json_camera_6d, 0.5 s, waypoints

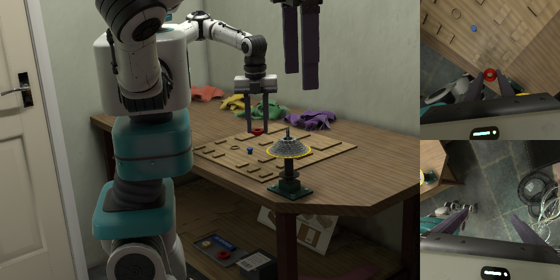R 155 -113 895, 8 95 32, 6 31 -95, 128. L 149 -36 1640, 7 94 32, 99 -2 -16, 39. Base. Camera 650, -8 -94 -32
{"right": {"position": [0.155, -0.113, 0.895], "rotation": [0.995, -0.096, 0.036, 0.064, 0.311, -0.948], "gripper": 0.128}, "left": {"position": [0.149, -0.036, 1.640], "rotation": [0.141, -0.331, 0.933, 0.988, -0.019, -0.155], "gripper": 0.039}, "base": [0.000, 0.000, 0.000]}

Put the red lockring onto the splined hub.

{"right": {"position": [0.155, -0.114, 0.895], "rotation": [0.995, -0.096, 0.036, 0.064, 0.312, -0.948], "gripper": 0.128}, "left": {"position": [0.202, -0.073, 1.496], "rotation": [0.047, -0.327, 0.944, 0.996, -0.057, -0.069], "gripper": 0.028}, "base": [0.000, 0.000, 0.000]}
